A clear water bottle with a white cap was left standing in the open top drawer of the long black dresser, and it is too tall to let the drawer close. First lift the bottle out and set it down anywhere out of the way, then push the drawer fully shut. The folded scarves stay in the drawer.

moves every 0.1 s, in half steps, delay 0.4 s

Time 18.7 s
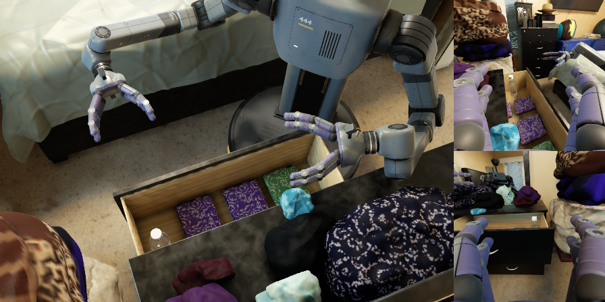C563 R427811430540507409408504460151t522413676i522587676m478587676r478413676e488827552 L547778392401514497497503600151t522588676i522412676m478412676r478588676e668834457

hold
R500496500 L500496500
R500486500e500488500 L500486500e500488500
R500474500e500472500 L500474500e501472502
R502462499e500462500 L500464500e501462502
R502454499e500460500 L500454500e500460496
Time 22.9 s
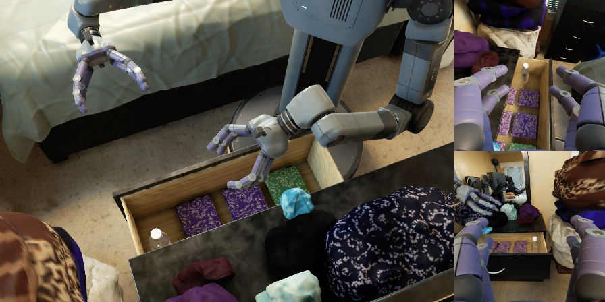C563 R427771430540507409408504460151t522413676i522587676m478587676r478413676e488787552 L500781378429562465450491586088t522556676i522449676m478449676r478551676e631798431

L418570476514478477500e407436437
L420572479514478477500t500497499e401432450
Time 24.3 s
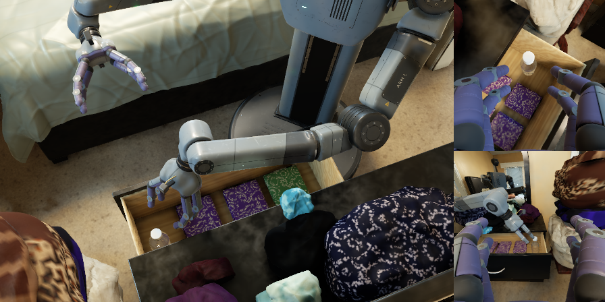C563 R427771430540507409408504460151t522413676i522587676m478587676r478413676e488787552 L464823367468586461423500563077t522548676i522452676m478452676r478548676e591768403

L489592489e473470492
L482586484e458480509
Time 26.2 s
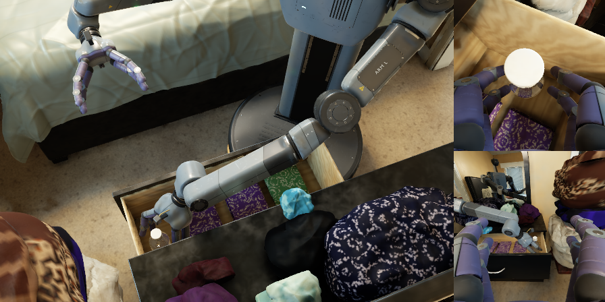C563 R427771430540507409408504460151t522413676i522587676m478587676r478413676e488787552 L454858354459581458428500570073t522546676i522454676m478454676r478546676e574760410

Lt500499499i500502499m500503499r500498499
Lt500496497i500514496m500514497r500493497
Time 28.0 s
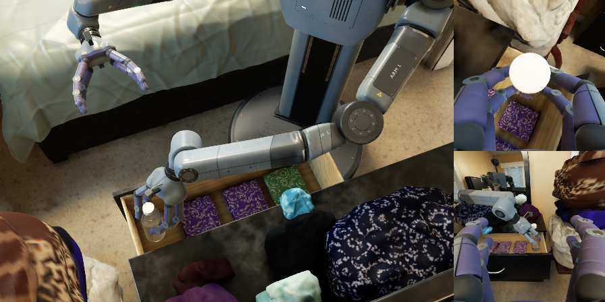C563 R427771430540507409408504460151t522413676i522587676m478587676r478413676e488787552 L452821361459581458428500569043t522530675i522468676m478466676r478531675e585750394

L566426503500484500500
L542456502
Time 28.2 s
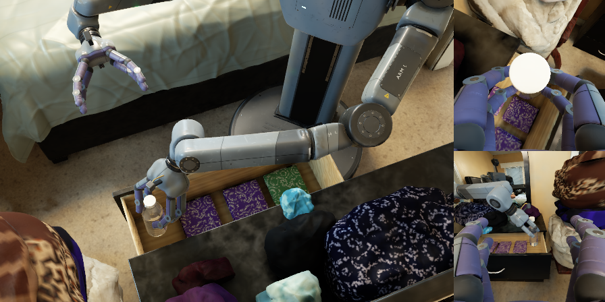C563 R427771430540507409408504460151t522413676i522587676m478587676r478413676e488787552 L456809362461581456424500565043t522530675i522468676m478466676r478531675e589747391

L513482501501496497500
hold
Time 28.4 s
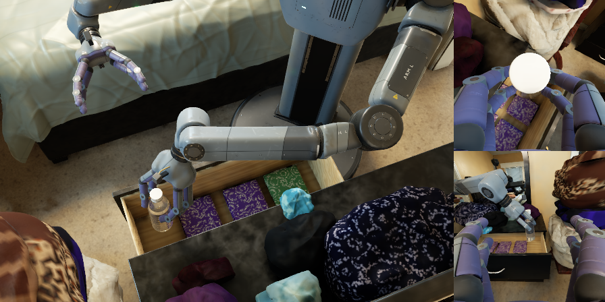C563 R427771430540507409408504460151t522413676i522587676m478587676r478413676e488787552 L463799362464581453420499560043t522530675i522468676m478466676r478531675e595744387

hold
hold
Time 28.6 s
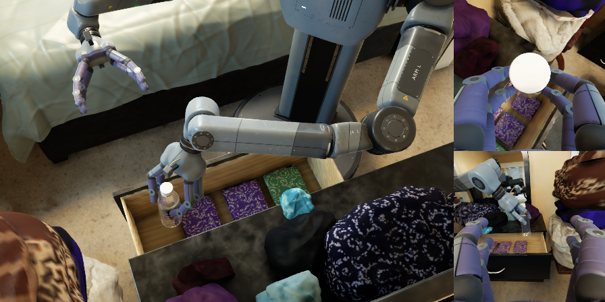C563 R427771430540507409408504460151t522413676i522587676m478587676r478413676e488787552 L470793363466580451417499556043t522530675i522468676m478466676r478531675e598742385

hold
L504494500
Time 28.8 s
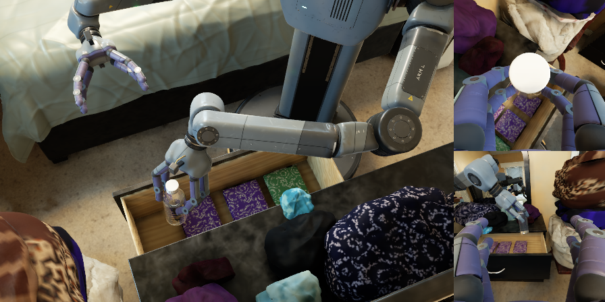C563 R427771430540507409408504460151t522413676i522587676m478587676r478413676e488787552 L470792363467581451417500556043t522530675i522468676m478466676r478531675e598742385

L504494500
hold
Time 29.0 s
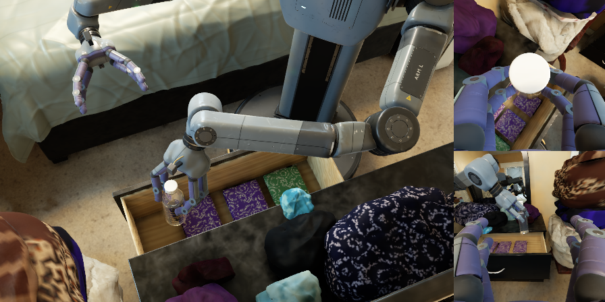C563 R427772430540507409408504460151t522413676i522587676m478587676r478413676e488787552 L470792363468581451417500555043t522530675i522468676m478466676r478531675e598742385

hold
hold
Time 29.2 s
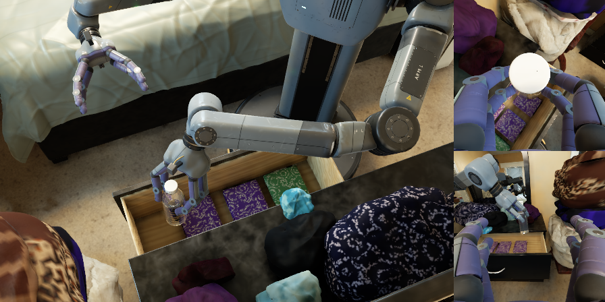C563 R427771430540507409408504460151t522413676i522587676m478587676r478413676e488787552 L470792363468581451417500555043t522530675i522468676m478466676r478531675e598742385

L530494488500492500500
L556492474502482499500e537506489
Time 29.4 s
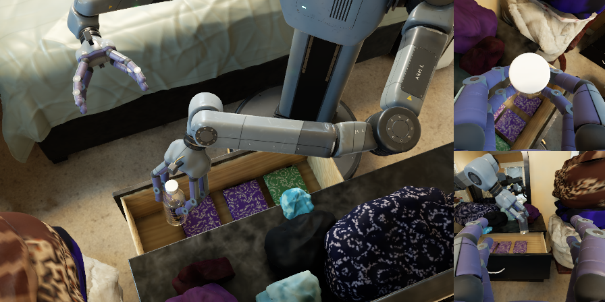C563 R427771430540507409408504460151t522413676i522587676m478587676r478413676e488787552 L470792362468581451417500555043t522530675i522468676m478466676r478531675e598742385

L576490464502476499500
L582490462504474498500
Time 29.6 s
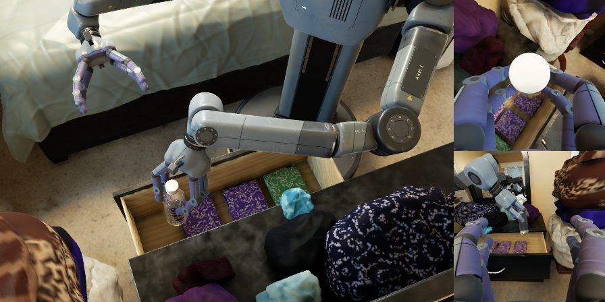C563 R427771430540507409408504460151t522413676i522587676m478587676r478413676e488787552 L470792362468581451417500555043t522530675i522468676m478466676r478531675e598742385

L583490461504474498500
L580492462504474498500
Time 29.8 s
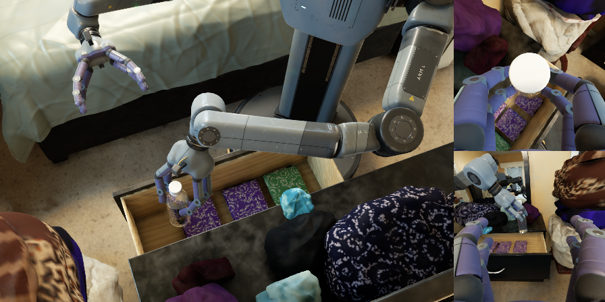C563 R427772430540507409408504460151t522413676i522587676m478587676r478413676e488787552 L476791360471581450413500550043t522530675i522468676m478466676r478531675e602742383

L578506463503478497500
L573520467503484497500
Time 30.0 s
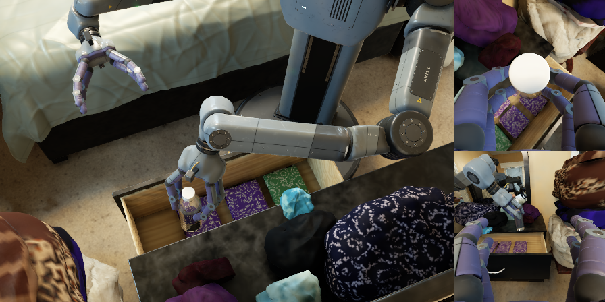C563 R427771430540507409408504460151t522413676i522587676m478587676r478413676e488787552 L486791355476582448409499541043t522530675i522468676m478466676r478531675e608742382

L552530478502490499500
L526530489t499488497i501522493m501521494
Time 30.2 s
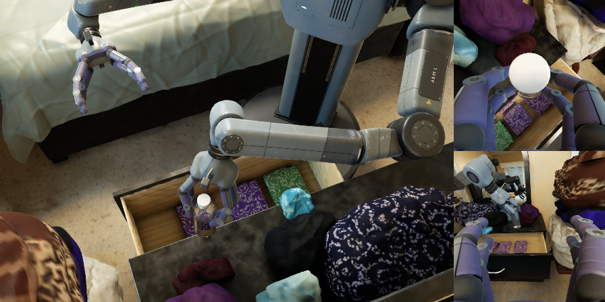C563 R427771430540507409408504460151t522413676i522587676m478587676r478413676e488787552 L494790351481583447405499532043t522530675i522468676m478466676r478531675e613742381

L506526500
L501518502
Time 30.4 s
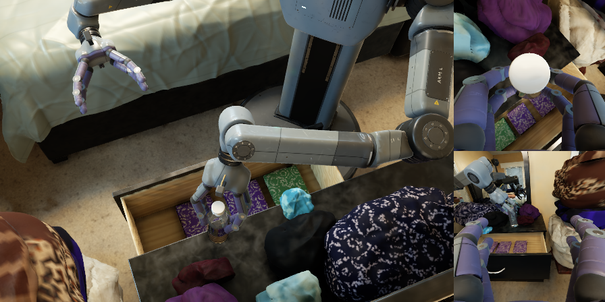C563 R427771430540507409408504460151t522413676i522587676m478587676r478413676e488787552 L503793347485584447404500526043t522530675i522468676m478466676r478531675e619742380

hold
L502498499
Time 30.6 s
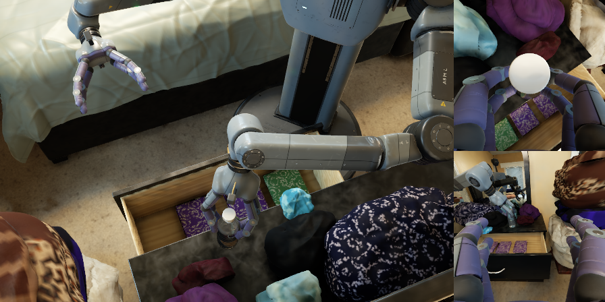C563 R427771430540507409408504460151t522413676i522587676m478587676r478413676e488787552 L506796346486584447403499524043t522530675i522468676m478466676r478531675e622744380

hold
hold
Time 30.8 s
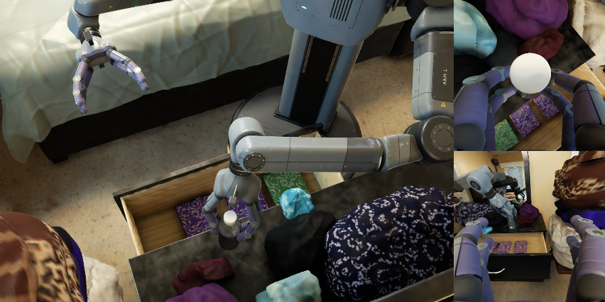C563 R427771430540507409408504460151t522413676i522587676m478587676r478413676e488787552 L506799346486584447403500525043t522530675i522468675m478466676r478531675e622745380

L499496503
hold
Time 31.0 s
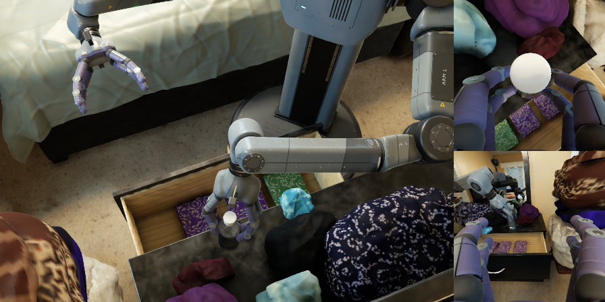C563 R427771430540507409408504460151t522413676i522587676m478587676r478413676e488787552 L506799346486584447403500524043t522530675i522468675m478466676r478531675e622745380

L499498503
L499498503
hold
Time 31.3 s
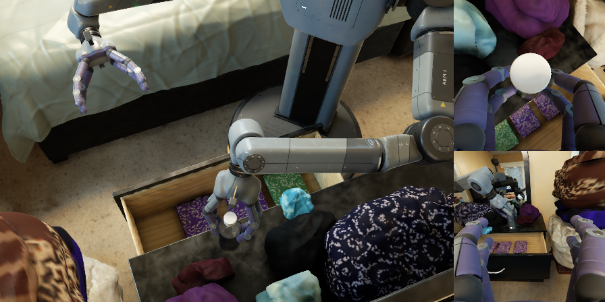C563 R427771430540507409408504460151t522413676i522587676m478587676r478413676e488787552 L506799346486584447403500524043t522530675i522468675m478466676r478531675e622745380

hold
L501498502t500493498i500512497m500512497r500488497
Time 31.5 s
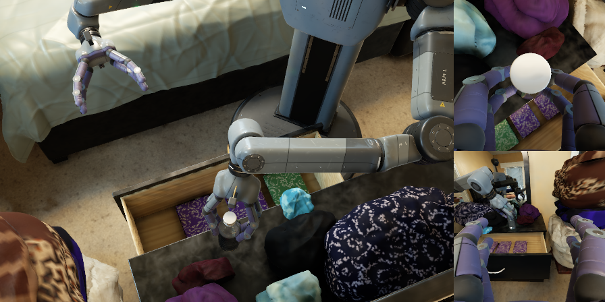C563 R427771430540507409408504460151t522413676i522587676m478587676r478413676e488787552 L506799346486584447403500524043t522530675i522468675m478466676r478531675e622745380

Lt500499500i500501500m500501500r500499500
L501496502t500501500i500499500m500499500r500501500
Lt500503500i500498500m500498500r500502500
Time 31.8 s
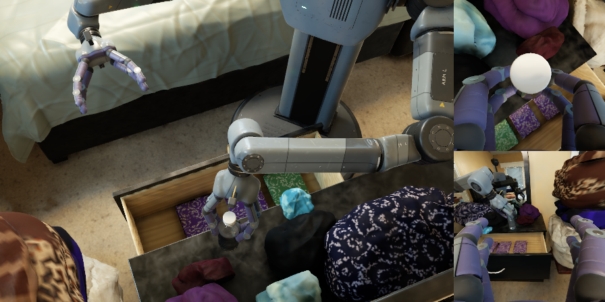C563 R427771430540507409408504460151t522413676i522587676m478587676r478413676e488787552 L506799346486584447403500524043t522530675i522468675m478466676r478531675e621745380

Lt500503500i500497500m500497500r500503500
Lt500508500i500494500m500494500r500507500
Lt500516500i500485500m500485500r500516500
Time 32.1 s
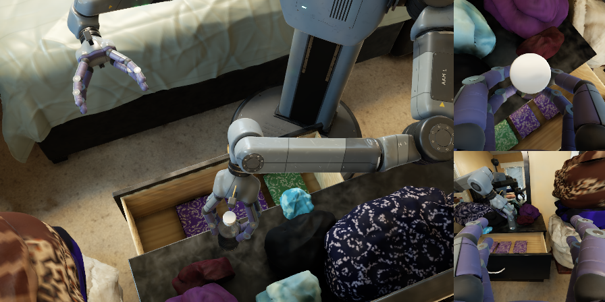C563 R427771430540507409408504460151t522413676i522587676m478587676r478413676e488787552 L506799346486584447403500524046t522531676i522466676m478464676r478533676e621745380

Lt500519500i500482500m500483500r500519500
L502502499m500488500
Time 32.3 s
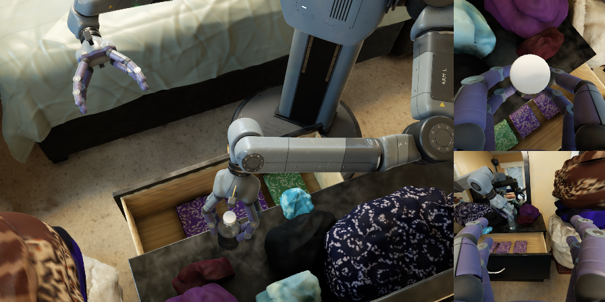C563 R427771430540507409408504460151t522413676i522587676m478587676r478413676e488787552 L506799346486584447403500524050t522533676i522465676m478462676r478534676e621745380

Lt500507500
L502502499
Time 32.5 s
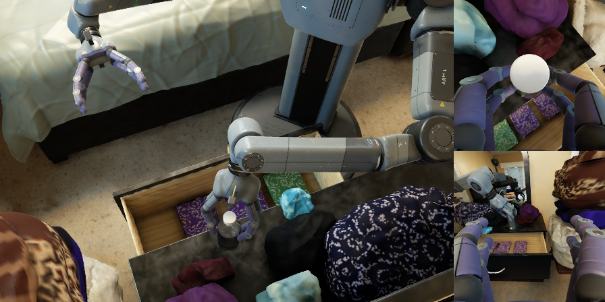C563 R427771430540507409408504460151t522413676i522587676m478587676r478413676e488787552 L506799346486584447403499525061t522540676i522460676m478457676r478540676e621745380

hold
hold
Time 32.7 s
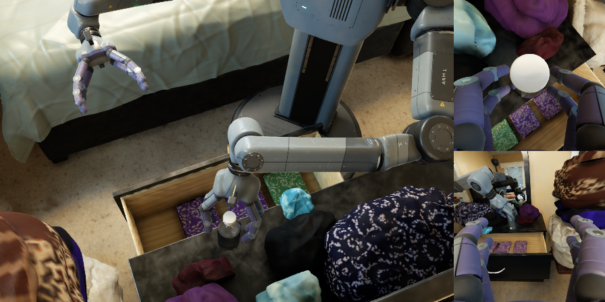C563 R427771430540507409408504460151t522413676i522587676m478587676r478413676e488787552 L506799346486584447403500524085t522552676i522448676m478447676r478552676e622745380

hold
R508528494510500504500t500508500i500492500m500492500r500508500 L502478504
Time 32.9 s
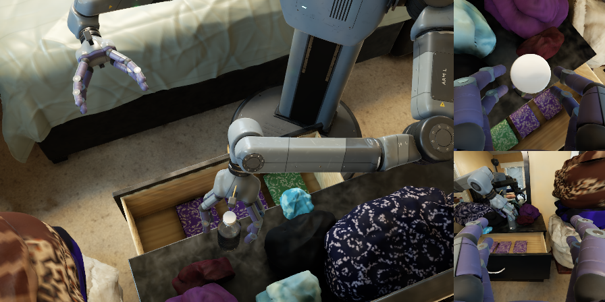C563 R427771430540507409408504460151t522413676i522587676m478587676r478413676e488787552 L506799346486584447403500524089t522554676i522446676m478446676r478554676e622745380

R517558489519500509500t500512500i500488500m500488500r500512500 L503454512
R522578486527502513500t500511500i500489500m500489500r500511500 L507430527
R524590486530502514500t500508499i500490499m500490499r500510499 L511420543e504482494
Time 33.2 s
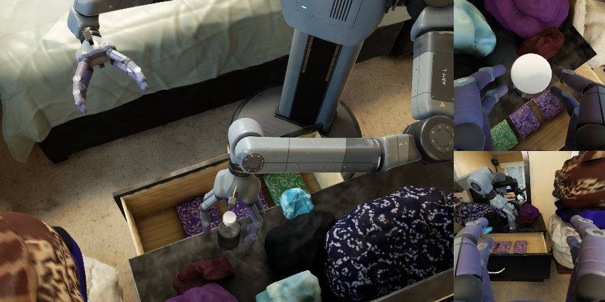C563 R427771430540507409408504460151t522413676i522587676m478587676r478413676e488787552 L506799346486584447403500524089t522554676i522446676m478446676r478554676e622745380

R526594485532500515500t500505500i500489500m500489500r500511500 L516418558
R528594484532502515500t500505500i500489500m500489500r500511500 L519430566
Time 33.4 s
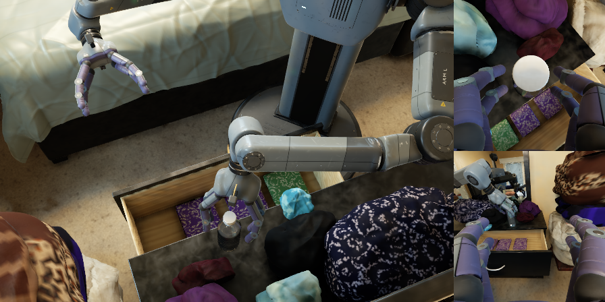C563 R429778429540515409408504460141t522420676i522580676m478580676r478420676e488786553 L506794347486584447403499525089t522554676i522446676m478446676r478554676e622743380

R528594484532502515500t500506500i500488500m500488500r500512500 L516444560
R527594482534502514500t500508500i500489500m500489500r500511500e475474517 L513456547e495474493
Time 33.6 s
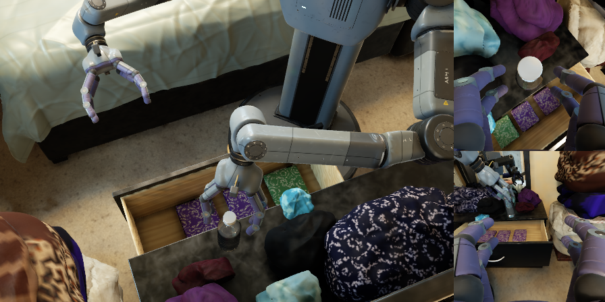C563 R432788427538527411408503461129t522426676i522574676m478574676r478426676e488784556 L507786352486583447403499525089t522554676i522446676m478446676r478554676e623741379

R527596482534502514500t500508500i500489500m500489500r500511500 L506476526e496478495
R527596482532502515500t500508500i500490500m500490500r500510500
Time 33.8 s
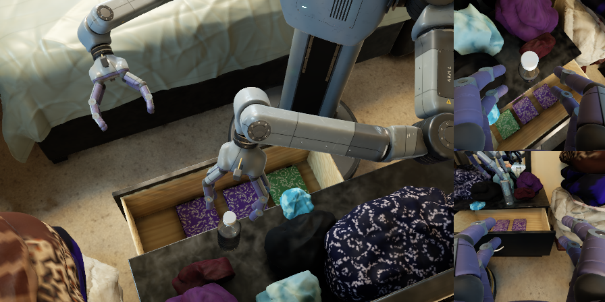C563 R435799426536539415408503462119t522429676i522567676m478567676r478433676e487782558 L509778359486583447403499525089t522554676i522446676m478446676r478554676e623739378

R526594480533502517500t500508500i500495500m500495500r500505500
R526592480533502517500t500509500i500496500m500496500r500504500
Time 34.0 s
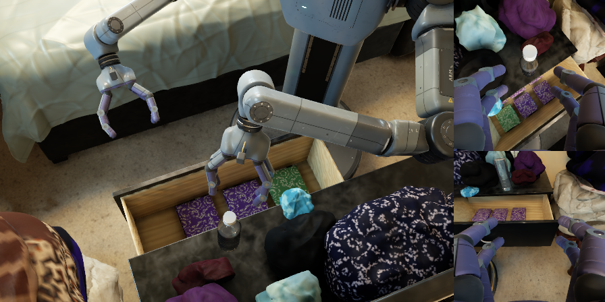C563 R438810424533551421407503463107t522433676i522560676m478560676r478440676e485779560 L511773364486583447403499525089t522554676i522446676m478446676r478554676e623736378

R530590474532500515500t500509500
R531584465530500514500t500504500i500489499m500489499r500511499
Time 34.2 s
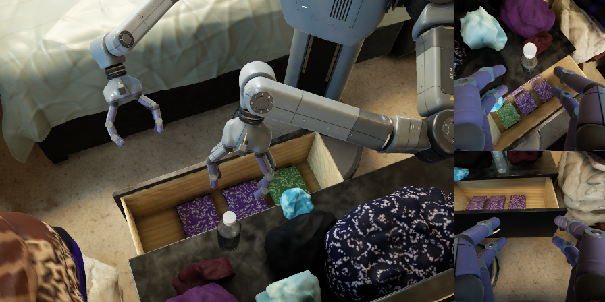C563 R440821422530562428407502463096t522438676i522554676m478554676r478446676e481777560 L511772365486583447403499525089t522554676i522446676m478446676r478554676e623735378

R528562454517502510500i500499500m500499500r500501500
R527538450t500505500i500494500m500494500r500506500 L500500500
